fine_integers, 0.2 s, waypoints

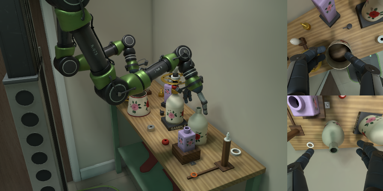R 574 -109 197, 20 8 -98, -23 97 3, 107, tips 0 -63 146, 12 61 147, -12 61 147. L 406 254 169, 33 4 -94, -33 -93 -15, 46, tips 0 32 145, 12 -31 147, -12 -31 147. Base. Camera 90 -1108 792, 21 87 -44, 97 -25 -3
57392,-10864,19680,-3363,29111,814,10659,0,-6273,14557,1152,6090,14686,-1151,6101,14698,40609,25439,16915,-29580,5383,-4892,4638,0,3221,14527,1151,-3127,14655,-1151,-3127,14655,0,0,0

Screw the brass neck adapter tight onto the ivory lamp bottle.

56596,-11083,19256,-3332,28009,967,10703,0,-6287,14573,1152,6130,14678,-1151,6140,14690,42791,28130,16654,-30503,2165,-4181,4677,0,3163,14529,1152,-3185,14677,-1152,-3185,14677,22,5,1
